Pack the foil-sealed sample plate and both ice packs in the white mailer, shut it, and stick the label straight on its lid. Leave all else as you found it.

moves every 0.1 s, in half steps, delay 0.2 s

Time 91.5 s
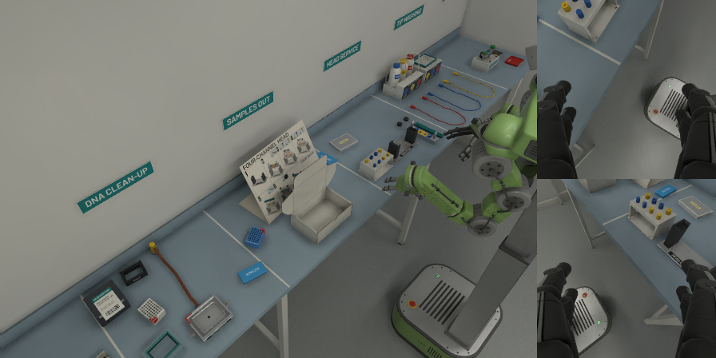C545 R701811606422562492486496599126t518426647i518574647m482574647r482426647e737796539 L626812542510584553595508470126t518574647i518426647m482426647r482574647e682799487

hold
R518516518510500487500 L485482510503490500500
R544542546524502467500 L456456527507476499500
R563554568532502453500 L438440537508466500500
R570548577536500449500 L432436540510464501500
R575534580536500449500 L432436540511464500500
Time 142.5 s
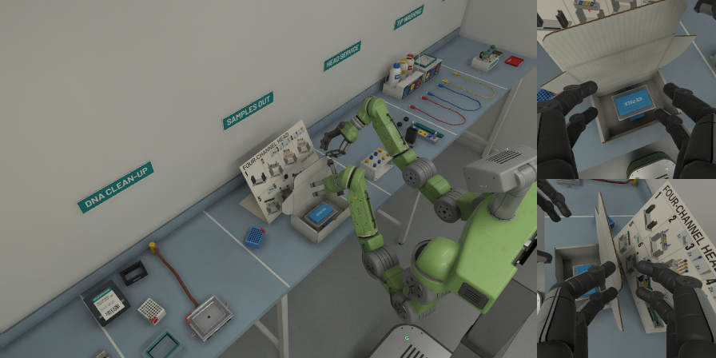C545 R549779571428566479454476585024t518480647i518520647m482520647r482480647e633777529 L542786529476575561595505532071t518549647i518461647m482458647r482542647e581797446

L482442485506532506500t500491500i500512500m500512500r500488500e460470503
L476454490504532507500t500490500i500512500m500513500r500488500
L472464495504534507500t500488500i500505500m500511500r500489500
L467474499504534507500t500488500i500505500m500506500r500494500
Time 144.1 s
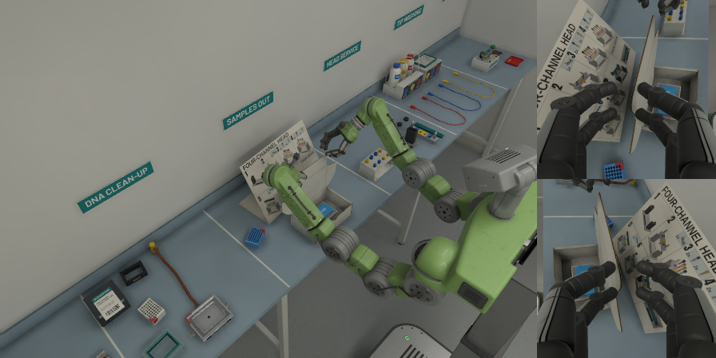C545 R549779571428566480454476585024t518480647i518520647m482520647r482480647e633777529 L512778536526567570582524447024t518520647i518480647m482480647r482520646e547777450

L503498497
hold
hold
R500500497
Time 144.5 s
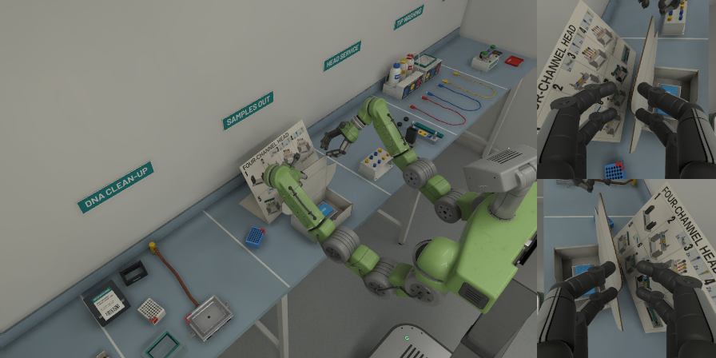C545 R549778571428566480454476585024t518480647i518520647m482520647r482480647e633777529 L512778536526566570581524447024t518520647i518480647m482480647r482520646e547777450

L501500496
hold
hold
hold
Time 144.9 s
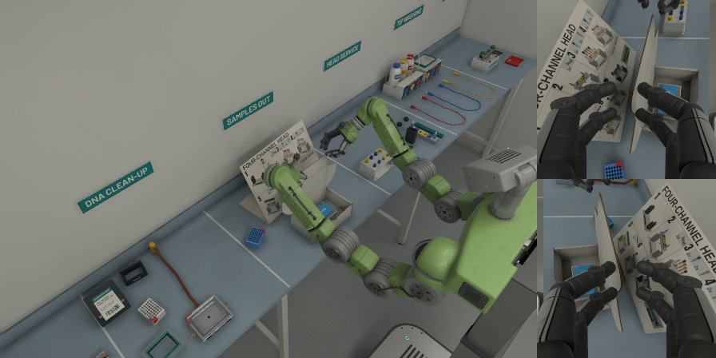C545 R549779571428566480454476585024t518480647i518520647m482520647r482480647e633777529 L512779536526566570581524447024t518520647i518480647m482480647r482520646e547777450

R482524482499500499500t500501500i500499500m500499500r500501500 L520524517t500499500i500501500m500501500r500499500
R463548466t500503500i500497500m500497500r500503500 L537548534499500499500t500497500i500503500m500503500r500497500
R463554463t500505500i500494500m500495500r500505500 L540552537t500495500i500505500m500505500r500495500
R472540469t500505500m500495500r500505500 L533540530t500495500i500505500m500505500r500495500
R481526479t500505500i500494500m500495500r500505500 L523526517t500495500i500505500m500505500r500495500
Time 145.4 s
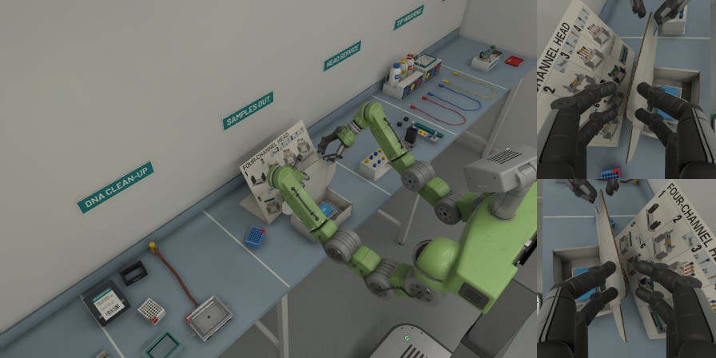C545 R544785566428567479453477585020t518482647i518518647m482518647r482482647e630783526 L517785541526567570582523447020t518518647i518482647m482482647r482518646e550783452

R493512487t500505500i500494500m500495500r500505500 L516512507t500495500i500505500m500505500r500495500
R499504493t500505500i500494500m500495500r500505500 Lt500495500i500505500m500505500r500495500e500508506
R501500496t500505500i500494500m500494500r500505500 L503500497t500495500i500505500m500505500r500495500
R503500497501500501500t500505500i500494500m500494500r500505500 L501500496501500501500t500495500i500505500m500505500r500495500
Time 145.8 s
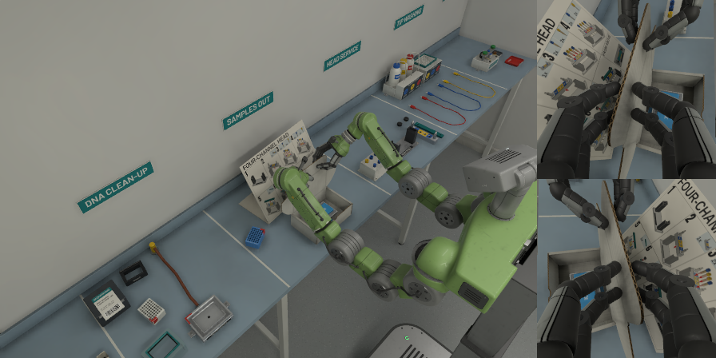C545 R540791563428567479454476585007t518488647i518511647m482512647r482488647e629786524 L521790545526567570582523447008t518512647i518488647m482488647r482512647e552786453

R506498494504500504500t500500499i500498500m500494500r500505500 L506500494504500504500t500495500i500506500m500506500r500495500
R515506484513500513500t500504498i500493497m500495498r500506498 L515506484513500513500t500499499i500502499m500502499r500499499
R524510476524500521500t500509495i500486492m500488493r500512493 L524512476523500522500t500495497i500510495m500509495r500492496
R525512474528498525500t500514494i500479489m500481489r500519490 L525514474527502527500t500490494i500517491m500517491r500485492
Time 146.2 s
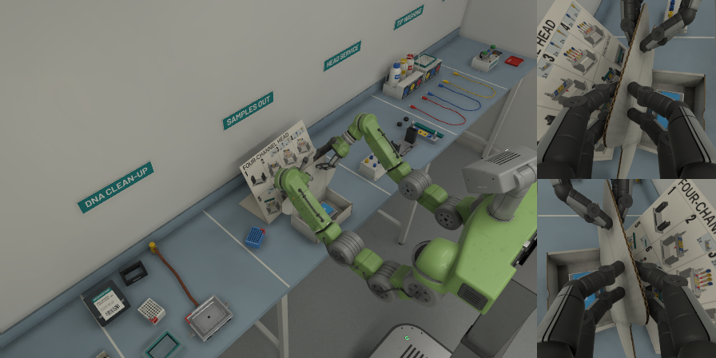C545 R540791562427565481454473585002t518491647i518509648m482508648r482491648e631791522 L521791544524565572581527448001t518507647i518491648m482491648r482508647e554791451

R521514479528496525500t500513494i500479489m500481489r500519490 L520512477527504527500t500487493i500521489m500521489r500481490
R518514484527494524500i500479489 L515514482526506525500m500520490r500482491
R515514487528494522500t500511495 L513514484524506527500
R514516489531494522500 L511516486524506530500t500489495m500519490
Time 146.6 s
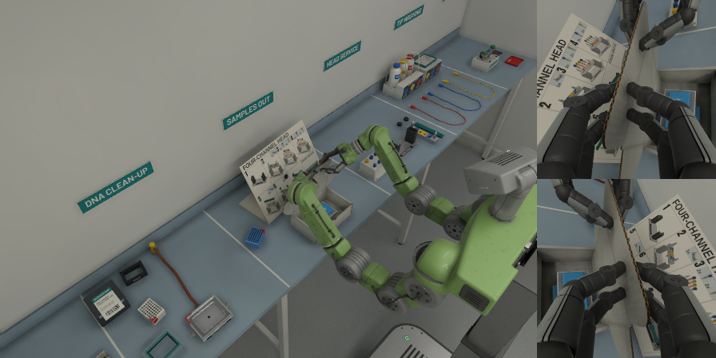C545 R545792557416553492460448576000t519494646i518507647m482507646r482492646e638806514 L526792539514554583573552454000t519506645i518492647m482493646r482507645e561806443

R515518487531494522500i500479489 L513518484524506530500i500521489
R514520489530494521500 L511518486524506530500
R513522490530494521500 L510520487524506530500
R511522491533494521500 L508522489523506528500
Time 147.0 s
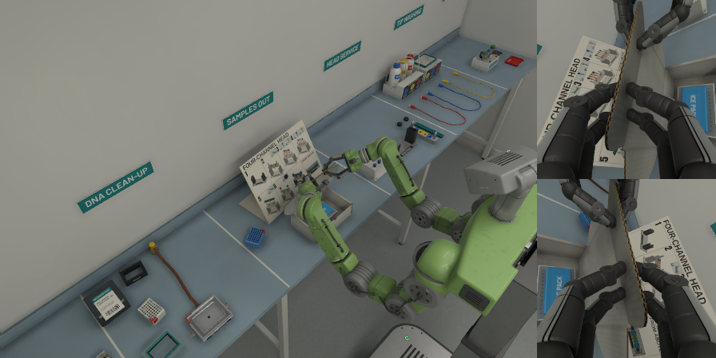C545 R548794554408539498468427560000t519494646i518508647m482506646r482492646e645817507 L529794536508540591557573463000t519505645i518492647m482493646r482507645e568818436

R511524491533494518500 L508522489521506530500
R508524494534494517500 L506524491519506532500
R507524496534494514500 L503524494517506534500
R504526499535496513500 L501524496514506534500
